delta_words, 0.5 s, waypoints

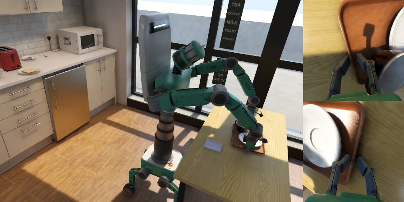R 701 908 1082, 13 94 32, -36 34 -87, 19. L 812 908 1357, -13 94 -32, -36 -34 -87, 20. Base. Camera 924, 3 47 88, 100 -6 0

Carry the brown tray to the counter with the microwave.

R down 2 ccw 1 close 19 L down 1 tipaway 0 close 20 B500500500
